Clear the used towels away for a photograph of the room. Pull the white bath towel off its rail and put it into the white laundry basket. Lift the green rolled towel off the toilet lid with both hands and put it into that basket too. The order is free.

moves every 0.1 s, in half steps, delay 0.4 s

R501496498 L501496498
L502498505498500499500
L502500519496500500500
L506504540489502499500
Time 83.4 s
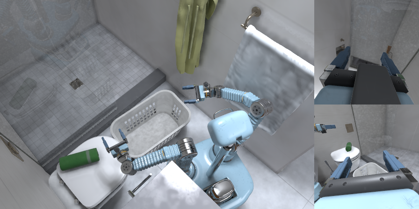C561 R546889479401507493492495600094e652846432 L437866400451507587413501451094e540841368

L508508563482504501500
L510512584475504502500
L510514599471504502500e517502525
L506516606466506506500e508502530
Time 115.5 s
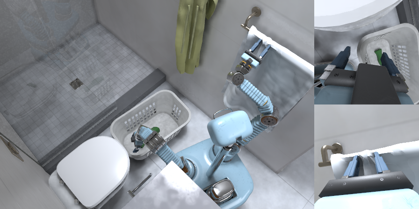C561 R642773487563453562570500429045e662848420 L461969422466594494482500598094e500850381

R514496504500502500490
R515494505499500502491
R514494504499500502491
R513494506502502501494
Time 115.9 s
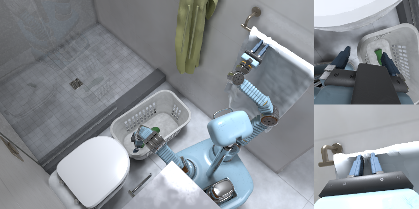C561 R642772487563453562570500429026e662848420 L461969422466594494482500598094e500850381

R512496508500502500495
R512496508
hold
hold
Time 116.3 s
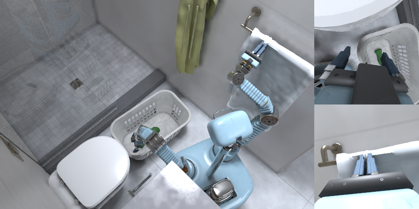C561 R642772487563453562570500428010e661848421 L461969422466594494482500598094e500850381

hold
hold
R509496504
R503496499
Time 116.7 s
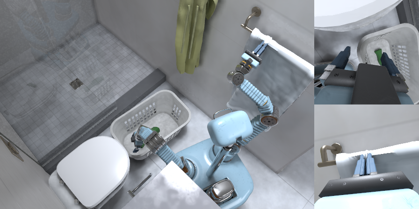C561 R642772487564453561569500428008e661848421 L461969422466594494482500598094e500850381

R493496490
R481496478
R461496469500496500500
R444496468500494500500
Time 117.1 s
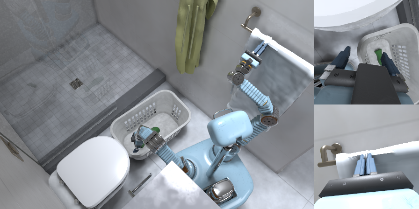C561 R642772487564453561569500428008e661848421 L461969422466594494482500598094e500850381

R429496476500490500500
R417496484500486500500
R408498495498480499500
R399498504498476499500
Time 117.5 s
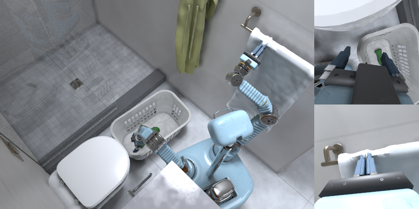C561 R639772484563454562570500428008e660847421 L461969422466594494482500598094e500850381

R391498512498472499500
R389496517497470501500
R389496517497470501500
R389498517498470499500
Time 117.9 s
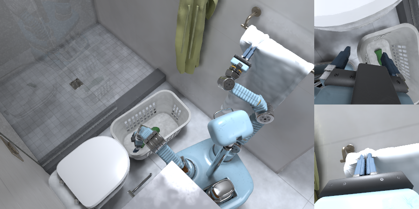C561 R624772481558454567576499435008e652845424 L461969422466594494482500598094e500850381

R388498514498470499500
R388498514498468499500
R390500513498468499500
R391504512498468499500
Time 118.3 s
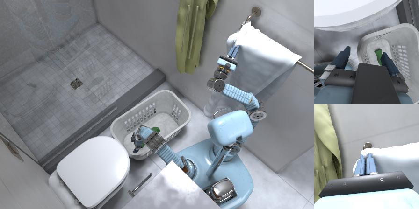C561 R602772485545456578586499450008e641843428 L461969422466594494482500598094e500850381

R392512510497470501500
R391518507498470499500
R395526504498470499500
R398532502498468499500
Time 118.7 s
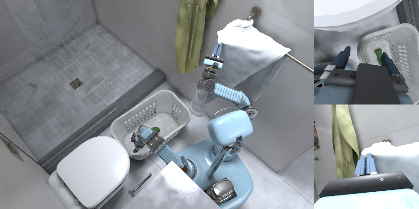C561 R580773488529458586595498468008e629843430 L461969422466594494482500598094e500850381

R397538499498468499500
R398540497496468500500
R396540496496470500500
R396540496497470501500
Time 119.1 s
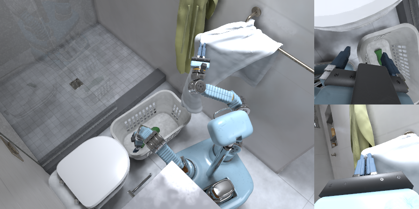C561 R559777490512460591599498486008e619844432 L461969422466594494482500598094e500850381

R395540498498468499500
R400540498498468499500
R400540498498468499500
R398540497497470501500
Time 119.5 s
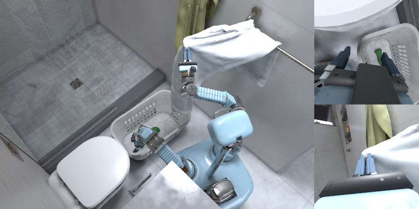C561 R539785490494462592600498506008e612845434 L461969422466594494482500598094e500850381

R401538496497470501500
R406536494497470501500
R418530496498474499500
R433524498498478499500
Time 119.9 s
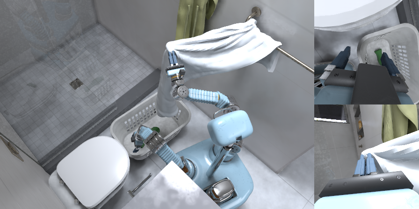C561 R518794489476463590597499525008e605848436 L461969422466594494482500598094e500850381

R453516498500484500500
R469510497499488502500
R484502497
R495498497502496501500
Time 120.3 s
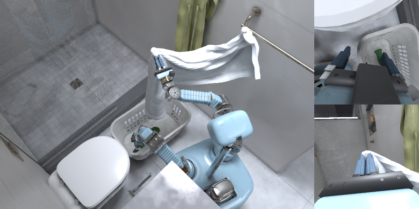C561 R499802489460465585591500543008e597852439 L461969422466594494482500598094e500850381

hold
hold
hold
hold
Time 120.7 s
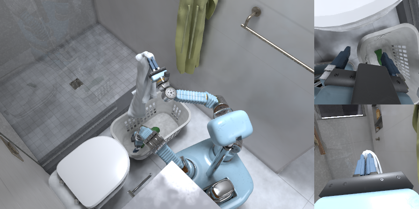C561 R491805488454466582587501549008e593854439 L461969422466594494482500598094e500850381

hold
R504492500
R504492500
hold
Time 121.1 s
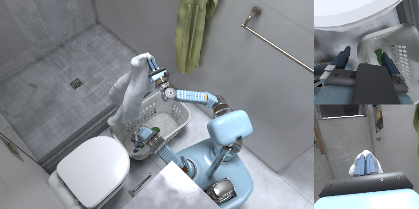C561 R491805488453466582587500550008e593854440 L461969422466594494482500598094e500850381

hold
hold
hold
hold
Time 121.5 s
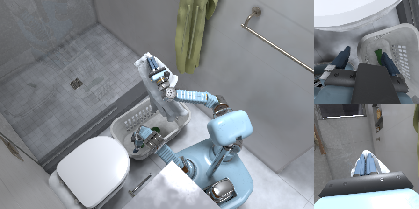C561 R491805488453466582587500550008e593854440 L461969422466594494482500598094e500850381

hold
hold
hold
hold
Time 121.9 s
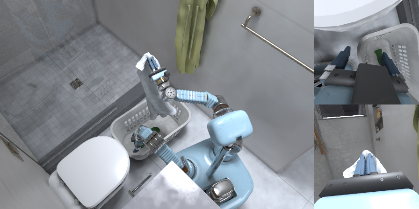C561 R491805488453466582587500550008e593854440 L461969422466594494482500598094e500850381

hold
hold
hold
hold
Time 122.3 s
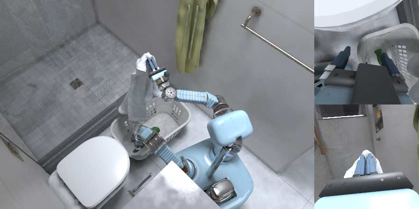C561 R491805488453466582587500550008e593854440 L461969422466594494482500598094e500850381

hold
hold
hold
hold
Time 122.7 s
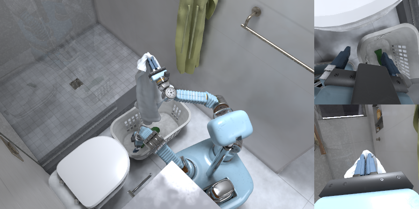C561 R491805488453466582587500550008e593854440 L461969422466594494482500598094e500850381

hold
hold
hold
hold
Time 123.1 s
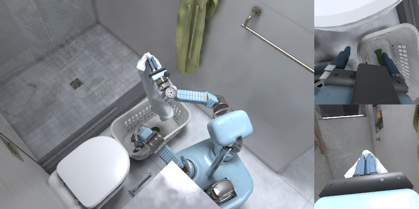C561 R491805488453466582587500550008e593854440 L461969422466594494482500598094e500850381

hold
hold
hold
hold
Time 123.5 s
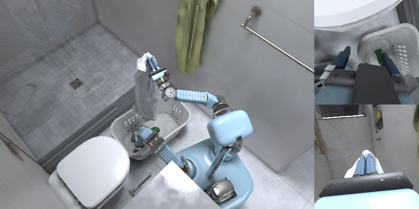C561 R491805488453466582587500550008e593854440 L461969422466594494482500598094e500850381

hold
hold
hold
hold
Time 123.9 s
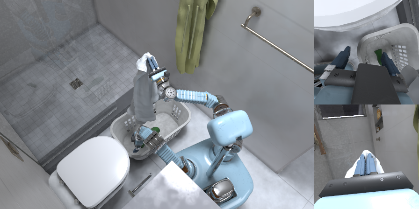C561 R491805488453466582587500550008e593854440 L461969422466594494482500598094e500850381

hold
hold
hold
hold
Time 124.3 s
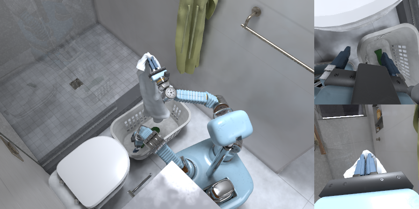C561 R491805488453466582587500550008e593854440 L461969422466594494482500598094e500850381

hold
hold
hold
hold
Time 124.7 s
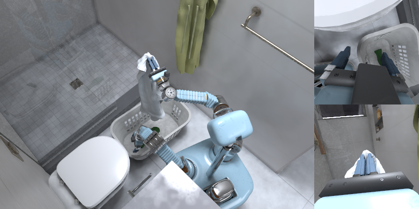C561 R491805488453466582587500550008e593854440 L461969422466594494482500598094e500850381

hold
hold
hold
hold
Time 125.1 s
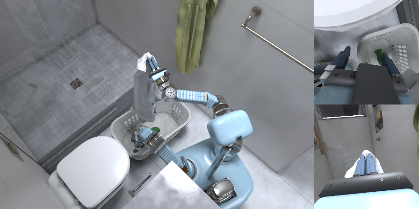C561 R491805488453466582587500550008e593854440 L461969422466594494482500598094e500850381

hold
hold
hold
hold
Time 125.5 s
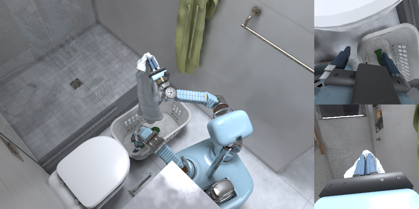C561 R491805488453466582587500550008e593854440 L461969422466594494482500598094e500850381

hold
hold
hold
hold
